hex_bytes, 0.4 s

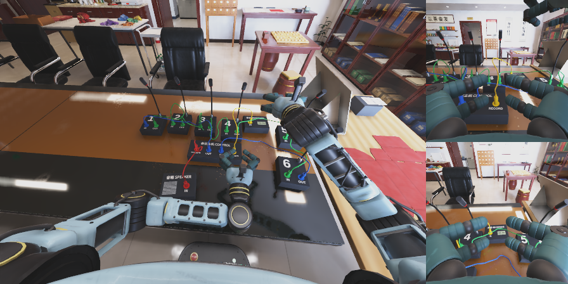R 235 291 442, 11 28 95, 99 0 -11, 24, tips 19 -20 109, 19 20 109, -19 20 109, -19 -20 109. L 93 420 309, 10 -4 99, 100 0 -10, 24, tips 19 20 109, 19 -20 109, -19 -20 109, -19 20 109. Base. Head 4 50. Camera 599, 0 77 64, 100 0 0

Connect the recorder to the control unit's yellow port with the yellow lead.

8147FF7EB7F57F6804C9480080080080080080080080080080080080081A8027F3800800800C95800800800800800800800800800800800800800800800800800
